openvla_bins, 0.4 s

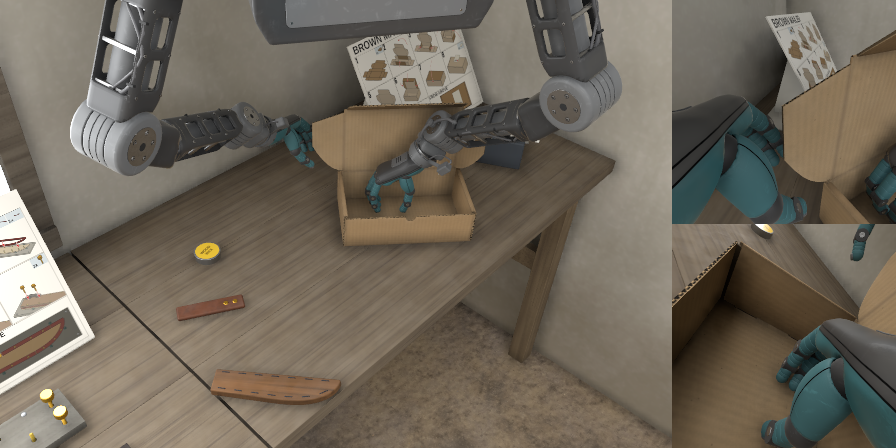R 123 -40 1514, -1 76 64, -100 -7 7, 42, tips 15 18 124, 21 75 125, 4 75 125, -13 76 122. L -54 -155 1470, 56 60 57, -14 75 -65, 43, tips 15 -18 124, 21 -76 125, 4 -76 126, -12 -76 121. Base. Camera 966, 1 -76 -65

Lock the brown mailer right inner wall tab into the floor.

128 133 133 128 128 128 110 128 129 128 128 128 128 128 128 128 128 128 128 132 129 127 128 128 128 115 128 128 128 128 128 128 128 128 128 128 128 128 128 128 128
